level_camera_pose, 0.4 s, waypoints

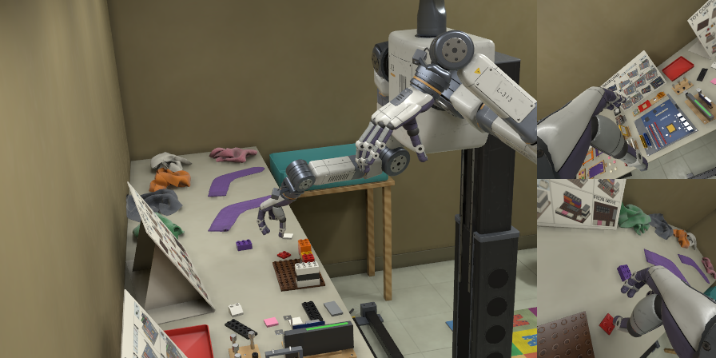R -45 862 1917, 0 100 -1, -80 1 60, 41, tips 15 19 125, 24 74 125, 7 75 125, -10 40 66, -22 39 60. L 203 411 1206, 0 100 0, 99 0 17, 96, tips 15 12 123, 21 -106 124, 4 -106 125, -13 -107 122, -28 -104 102. Base. Camera 948, -2 34 94, 100 7 0
R489715729500600499420501560041t500500500i500500500m500500500r500500500l500500500 L551603551500600500599500517096t500500500i500500500m500500500r500500500l500500500 B500500500

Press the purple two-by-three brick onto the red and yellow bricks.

R473721743500600500456500590041l501500499
